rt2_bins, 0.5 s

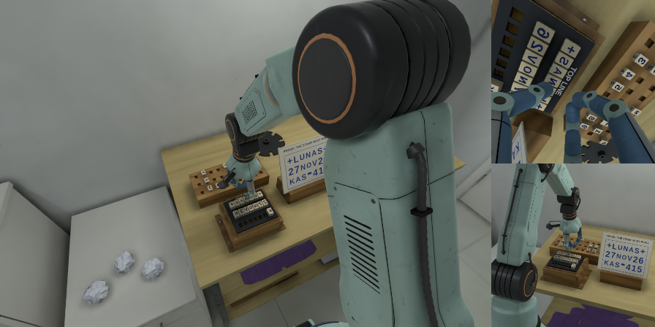R 460 2 127, 9 -1 -100, 100 1 9, 18, tips 0 -36 147, 7 4 147, -7 3 146. Base. Camera 46 177 705, 63 -28 -73, -41 -91 0

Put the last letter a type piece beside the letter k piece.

0 207 169 128 128 128 128 226 128 128 128 128 128 128 128 128 128 128 128 128
